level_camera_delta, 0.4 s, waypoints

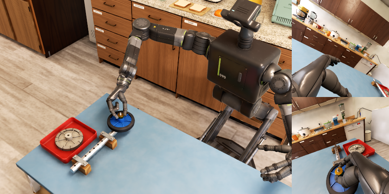R -116 940 960, 32 61 -72, -92 0 -40, 11, tips 15 28 124, 16 65 125, 7 44 72, -10 40 64, -21 39 58. L 394 824 624, -92 35 17, 21 10 97, 96, tips 15 12 123, 21 -106 124, 4 -106 125, -13 -107 122, -28 -104 102. Base. Camera 1899, 0 66 75, 100 0 0

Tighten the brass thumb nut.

R500499500501500500489t507552468i512448461m500500495r500500496l501500498 L501500500500500500500 B500500500
